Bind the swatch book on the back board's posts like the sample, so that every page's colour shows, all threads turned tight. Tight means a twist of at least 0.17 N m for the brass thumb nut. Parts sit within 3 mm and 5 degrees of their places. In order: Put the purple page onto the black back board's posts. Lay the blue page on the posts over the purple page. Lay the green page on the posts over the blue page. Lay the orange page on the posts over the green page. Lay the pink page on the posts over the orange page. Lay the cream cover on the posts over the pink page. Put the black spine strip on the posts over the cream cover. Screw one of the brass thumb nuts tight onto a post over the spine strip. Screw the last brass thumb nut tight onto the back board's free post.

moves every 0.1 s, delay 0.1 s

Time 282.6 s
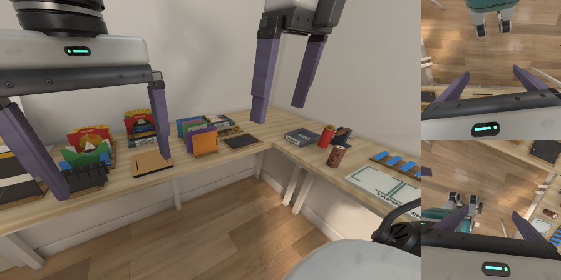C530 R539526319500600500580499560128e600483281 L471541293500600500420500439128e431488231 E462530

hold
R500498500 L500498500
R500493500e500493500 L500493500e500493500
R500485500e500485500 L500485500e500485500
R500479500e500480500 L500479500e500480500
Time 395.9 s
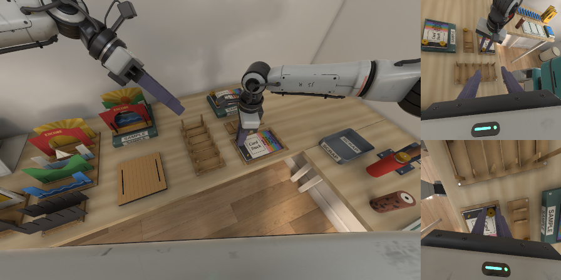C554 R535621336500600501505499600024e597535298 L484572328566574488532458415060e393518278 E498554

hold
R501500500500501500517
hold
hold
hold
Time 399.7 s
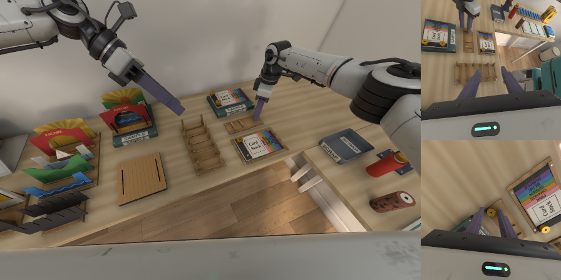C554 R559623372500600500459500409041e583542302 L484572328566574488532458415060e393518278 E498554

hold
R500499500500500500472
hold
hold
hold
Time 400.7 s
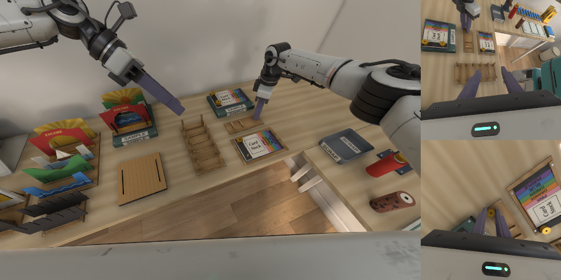C554 R559623371501600500459500409024e583542302 L484572328566574488532458415060e393518278 E498554

R500487499500476500500
R497479490500463500500
R493477480500453501500
R489484468500449500500
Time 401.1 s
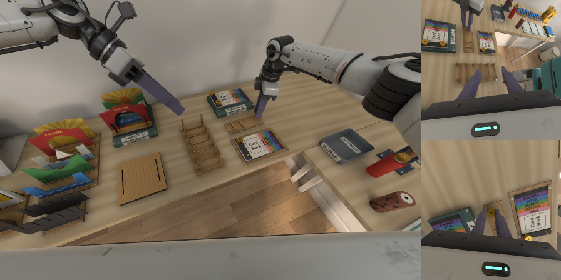C554 R558617369501600501501501400024e587539301 L484572328566574488532458415060e393518278 E498554

R486494458499448500500
R485500454499448500500e526493489
R484501453499448500500
R484500453499448500500
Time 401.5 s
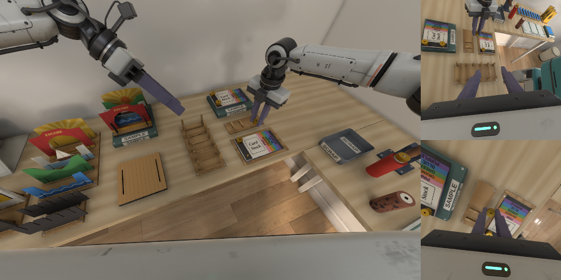C554 R552614351500600501572501431024e600535296 L484572328566574488532458415060e393518278 E498554

R484501454499448500500
R484501454499448500500
R484501454499449499500
R486503460499449499500
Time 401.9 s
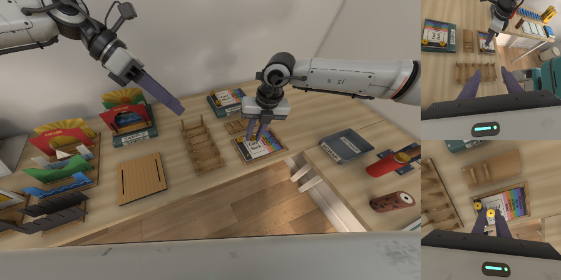C554 R544614331500600501600500503024e607534292 L484572328566574488532458415060e393518278 E498554

R490505469499450500500e502499500
R494507483499459500500e500499500
R498508494499471500500
R499505499499484500500
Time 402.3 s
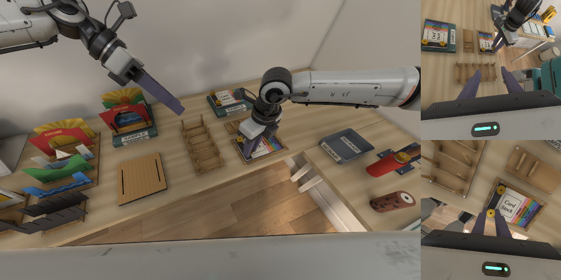C554 R540616320500600501576500565024e608534292 L484572328566574488532458415060e393518278 E498554

hold
R500500500
hold
hold
R500502500
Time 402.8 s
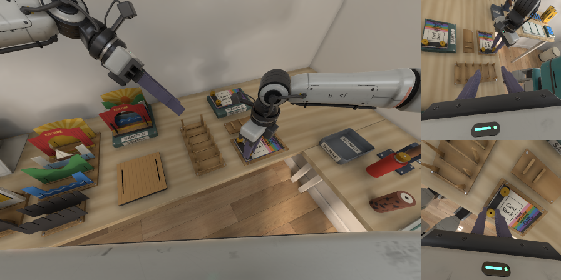C554 R540617320500600500570500571024e608534292 L484572328566574488532458415060e393518278 E498554

R500504500
R500505500
R500505500
R500504501
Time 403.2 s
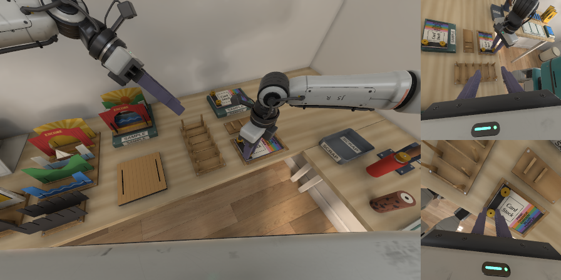C554 R540619320500600500570500571024e608535292 L484572328566574488532458415060e393518278 E498554

R500503500
R500502500
R500502500
hold
hold
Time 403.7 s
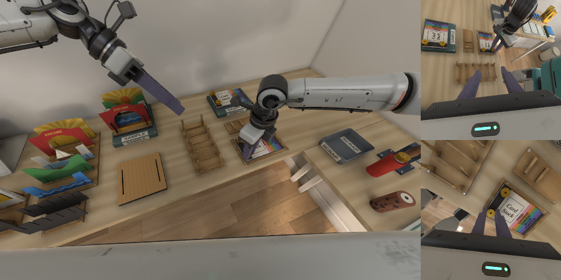C554 R540620320500600500570500571024e608536292 L484572328566574488532458415060e393518278 E498554

R500501500500517500500
R500501500500536500500
R500501500500547500500
R500501500500553500500
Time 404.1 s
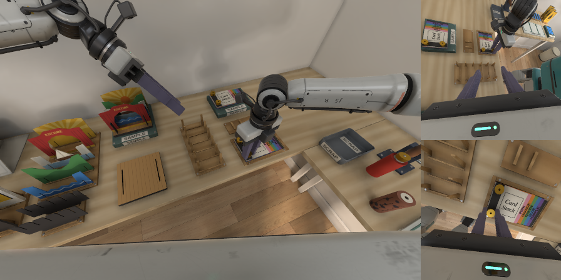C554 R540620320500600500590500543024e608536292 L484572328566574488532458415060e393518278 E498554

R500501500500555500500e500501500
R500501500500555500500
R500501500500555500500
R500501500500555500500
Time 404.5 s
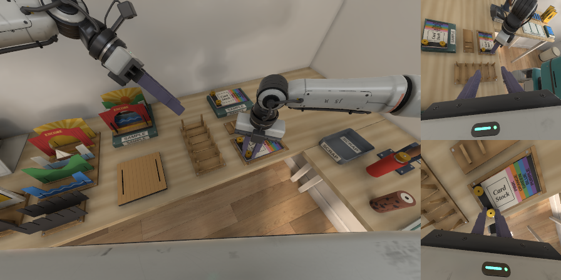C554 R541620320500600500593500462024e608537292 L484572328566574488532458415060e393518278 E498554

R500501500500556500500
R500501500500556500500e500501500
R500501500500555500500
R500501500500555500500
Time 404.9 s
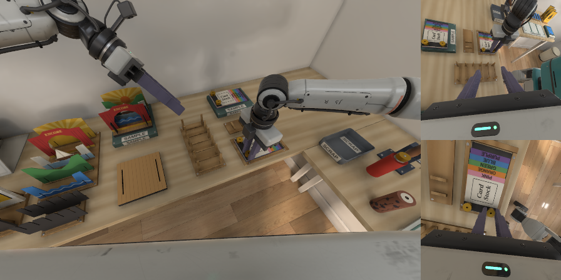C554 R541620320500600500534500406024e608538292 L484572328566574488532458415060e393518278 E498554

R500501500500555500500
R500501500500555500500
R500501501500555500500e500501500
R500501501500555500500
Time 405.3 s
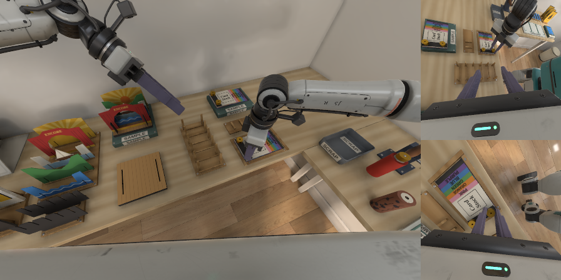C554 R541620320500600500453500412024e608540291 L484572328566574488532458415060e393518278 E498554

R500501501500555500500
R500501500500555500500
R500501500500555500500
R500501500500555500500
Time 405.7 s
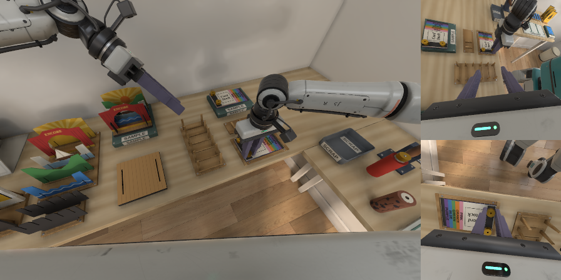C554 R540620320500600500403500476024e608541291 L484572328566574488532458415060e393518278 E498554

R500501500500555500500e501503499
R500501500500555500500
R500501500500555500500
R500501500500554500500
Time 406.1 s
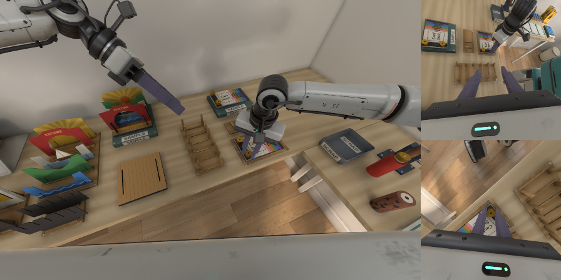C554 R540620320500600500417500556024e609543291 L484572328566574488532458415060e393518278 E498554

R500501500500549500500e501502499
R501501500500541500500
R501501500500525500500
hold
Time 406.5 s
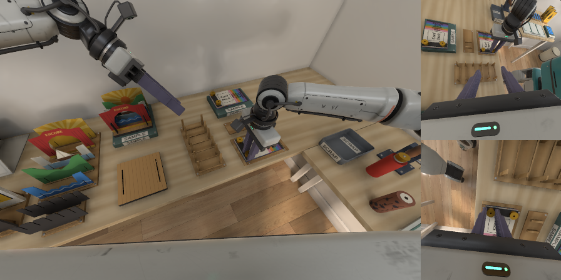C554 R540621320500600500470500595024e609545290 L484572328566574488532458415060e393518278 E498554

hold
hold
R500501500500500500511
hold
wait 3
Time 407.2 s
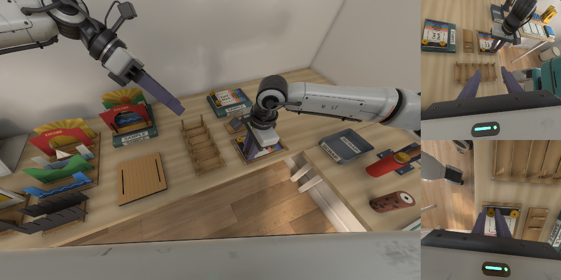C554 R540621320500600500473500596024e609545290 L484572328566574488532458415060e393518278 E498554

hold
R500500500500490500500
R500500500500473500500
R500500500500459500500
